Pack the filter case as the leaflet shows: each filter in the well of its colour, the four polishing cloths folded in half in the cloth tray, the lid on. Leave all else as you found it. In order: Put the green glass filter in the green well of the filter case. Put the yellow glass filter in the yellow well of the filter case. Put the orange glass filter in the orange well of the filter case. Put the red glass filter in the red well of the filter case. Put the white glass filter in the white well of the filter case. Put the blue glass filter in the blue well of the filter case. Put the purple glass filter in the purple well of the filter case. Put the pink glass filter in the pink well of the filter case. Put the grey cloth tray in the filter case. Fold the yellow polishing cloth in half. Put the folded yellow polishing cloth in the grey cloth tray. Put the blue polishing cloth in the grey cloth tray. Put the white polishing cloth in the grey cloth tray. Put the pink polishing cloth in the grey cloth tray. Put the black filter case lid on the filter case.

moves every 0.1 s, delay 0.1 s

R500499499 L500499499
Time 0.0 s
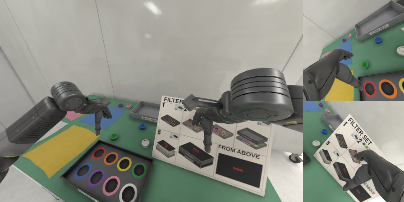C528 R540568316500600500507500600096t515488623i521606624m504606625r487607622l472604602e612541270 L439581347500600500493500400096t515512623i521394624m504394625r488393622l472396602e383573282 E504518

E490509
E464532
E431562
E402588
E390599
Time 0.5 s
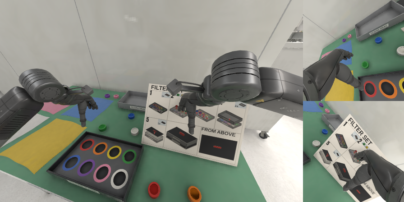C536 R525565323500600500491500600096t515488623i521606624m504606625r487607622l472604602e603538289 L420578337500600500509500400096t515512623i521394624m504394625r488393622l472396602e376570264 E494526

E400591
R501499499 E429564
hold
hold
hold
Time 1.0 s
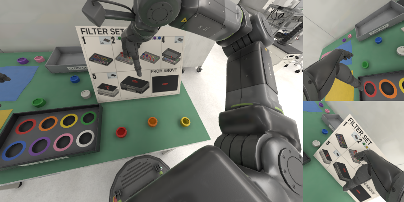C556 R483558330500600500451500587096t515488623i521606624m504606625r487607622l472604602e569531331 L382572301500600500549500413096t515512623i521394624m504394625r488393622l472396602e371563216 E471547

hold
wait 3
E511499
E535497
E568494
E601491
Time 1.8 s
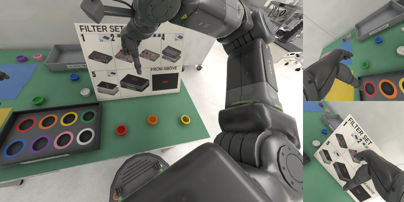C557 R486558331500600500454500589096t515488623i521606624m504606625r487607622l472604602e572531329 L384572304500600500546500411096t515512623i521394624m504394625r488393622l472396602e370563220 E472548

E628488
E645486
E649486
E638487
E615489
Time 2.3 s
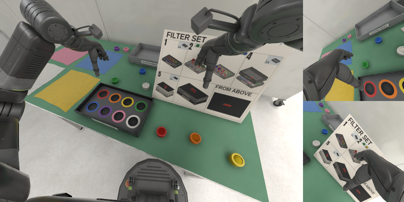C555 R546558317500600500514500599096t515488623i521606624m504606625r487607622l472604602e615531266 L448572355500600500486500401096t515512623i521394624m504394625r488393622l472396602e388564294 E508544

E581492
hold
hold
hold
hold
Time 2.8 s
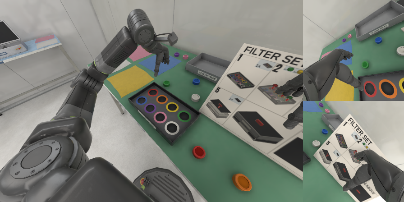C550 R578559289500600500554500584096t515488623i521606624m504606625r487607622l472604602e619532214 L504573364500600500447500415096t515512623i521394624m504394625r488393622l472396602e424565333 E533542

hold
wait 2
R500497499 L500497499
R499493498e499498501 L500492498e503498499
R499486498501500500500e498494500 L499485498e504493497
R499480498e497488499 L499479498501500500500e503486495
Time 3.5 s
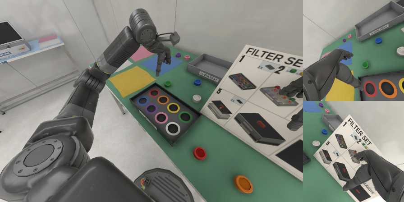C550 R578559288500600500554500584096t515488623i521606624m504606625r487607622l472604602e619533213 L505572364500600500446500416096t515512623i521394624m504394625r488393622l472396602e425566334 E533542

R499475497e496483498 L499475498e503482494
R499472498e495480499 L500471498e505479494
R500469499e494477499 L500469499e506477494
R500473500e495477498 L500472499e503477494
R500475499e495477497 L500475499e502478494
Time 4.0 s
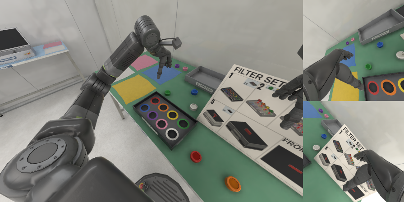C547 R582559294500600501555499584096t515488623i521606624m504606625r487607622l472604602e621538219 L510572370500600500446500416096t515512623i521394624m504394625r488393622l472396602e432570338 E533542

R500477499e496478497 L500476499e501478494
R500475499e496477497 L500476500e501477495
R500476499e496478498 L500477499e501479495
R500477499e497478498 L500477499e502479496
R500478500e497479498 L500477499e502480496
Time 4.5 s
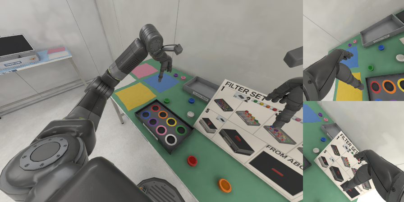C545 R586561299500600501555500584096t515488623i521606624m504606625r487607622l472604602e622540222 L513574375500600500445500416096t515512623i521394624m504394625r488393622l472396602e437572341 E533542

R500479499e497480499 L500478499e502481496
R500478499e497480499 L500478500e502480496
R500477499e498479499 L500477500e502479496
R500476500e498478499 L500477499e502479497
R500478500e498479500 L500478499e503481497
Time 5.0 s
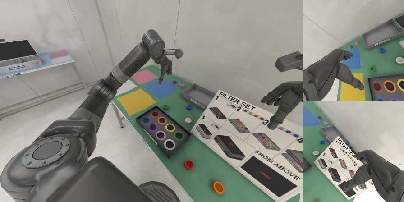C544 R588562303500600501555500584096t515488623i521606624m504606625r487607622l472604602e623542224 L516576379500600500445500416096t515512623i521394624m504394625r488393622l472396602e440574342 E533542

R500478499e498479500 L500478499e503481497
R500480499e499480500 L500479499e503482497
R500483499500500500500e499482499 L500483499e502484497
R500490499e500489500 L500489499e502491498
Re500496501 L500495499499500500500e503498499
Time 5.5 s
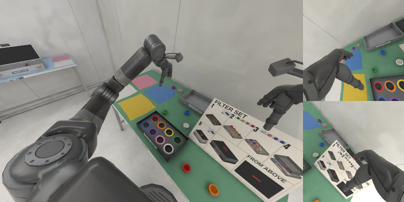C543 R590565305500600500555500584096t515488623i521606624m504606625r487607622l472604602e624544226 L517578381500600500445500416096t515512623i521394624m504394625r488393622l472396602e442576343 E533542

hold
L499498499500500500500
hold
hold
hold
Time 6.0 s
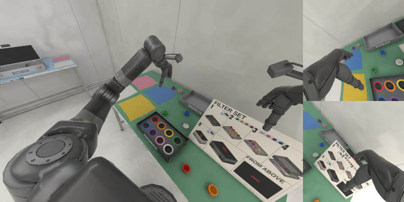C543 R590565305500600500555500584096t515488623i521606624m504606625r487607622l472604602e624544226 L517579381500600500445500416096t515512623i521394624m504394625r488393622l472396602e443576342 E533542

B500504497
B500513488
B500526476
B500539465
B500550456
B501556451
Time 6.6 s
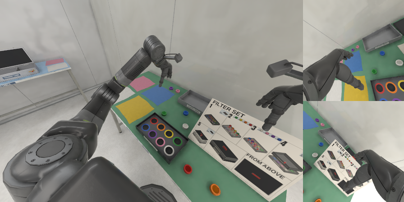C542 R589566305499600501555500584096t515488623i521606624m504606625r487607622l472604602e621544228 L516578382499600500445500416096t515512623i521394624m504394625r488393622l472396602e440576344 E533542

B501558448
R502499499 B502557449
B501552453
B501544460
B500533469
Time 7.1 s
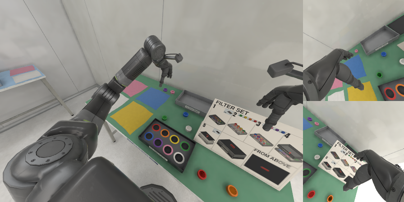C543 R590565305500600500555500584096t515488623i521606624m504606625r487607622l472604602e625544225 L518579381500600500445500416096t515512623i521394624m504394625r487393622l472396602e444576342 E533542

B500520481
hold
hold
hold
hold
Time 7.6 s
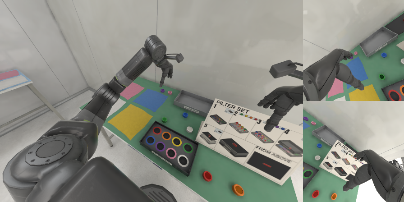C543 R591565304500600500555500584096t515488623i521606624m504606625r487607622l472604602e625544224 L518579380500600500445500416096t515512623i521394624m504394625r487393622l472396602e445576342 E533542

L496500501
hold
hold
hold
hold
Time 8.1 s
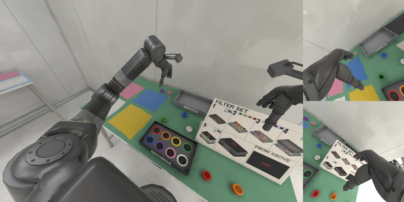C543 R590565305500600500555500584096t515488623i521606624m504606625r487607622l472604602e624544226 L517579381500600500445500416096t515512623i521394624m504394625r488393622l472396602e443576342 E533542

E499500
E487505
E461515
E429526
E407534
